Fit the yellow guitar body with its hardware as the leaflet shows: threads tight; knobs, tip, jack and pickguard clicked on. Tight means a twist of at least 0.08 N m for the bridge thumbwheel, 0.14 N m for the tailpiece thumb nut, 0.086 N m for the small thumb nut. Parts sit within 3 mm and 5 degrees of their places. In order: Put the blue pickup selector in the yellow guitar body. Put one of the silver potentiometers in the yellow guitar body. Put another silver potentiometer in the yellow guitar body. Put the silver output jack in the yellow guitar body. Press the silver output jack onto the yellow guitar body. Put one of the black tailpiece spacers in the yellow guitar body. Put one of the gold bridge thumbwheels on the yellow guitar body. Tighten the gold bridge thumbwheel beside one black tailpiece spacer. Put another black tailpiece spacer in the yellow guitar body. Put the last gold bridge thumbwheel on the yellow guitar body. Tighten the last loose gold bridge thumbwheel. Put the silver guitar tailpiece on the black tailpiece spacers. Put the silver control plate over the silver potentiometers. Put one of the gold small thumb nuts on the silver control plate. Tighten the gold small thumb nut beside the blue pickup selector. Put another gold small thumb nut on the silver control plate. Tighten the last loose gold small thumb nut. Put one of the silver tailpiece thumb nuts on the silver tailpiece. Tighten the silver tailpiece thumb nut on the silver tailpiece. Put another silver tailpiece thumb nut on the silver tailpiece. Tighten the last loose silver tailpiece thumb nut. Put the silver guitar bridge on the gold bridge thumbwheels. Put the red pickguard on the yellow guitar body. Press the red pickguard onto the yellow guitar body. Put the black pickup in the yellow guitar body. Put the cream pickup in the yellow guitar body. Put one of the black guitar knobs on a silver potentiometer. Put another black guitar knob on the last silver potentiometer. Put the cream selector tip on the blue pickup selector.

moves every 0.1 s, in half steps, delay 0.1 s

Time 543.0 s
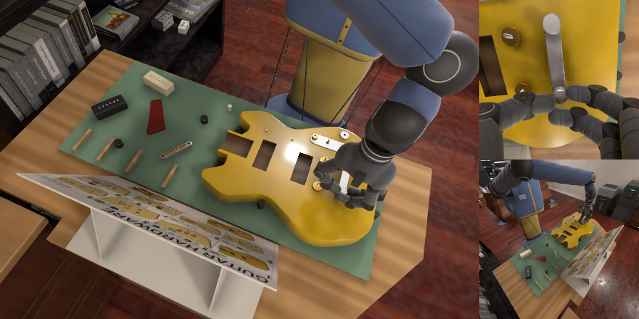C558 R567659328501600500584500446001t500484659i515517661m485497655e511549420

hold
hold
R506502500498514499500
R506502502498526499500
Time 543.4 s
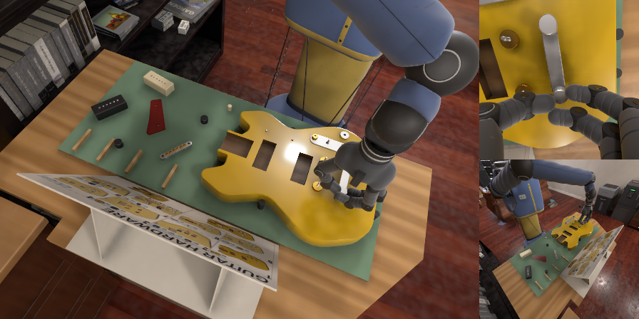C558 R567659328500600500583500444001t500484659i515517661m485497655e511549420

R506502502500520500500
R506502500
hold
hold
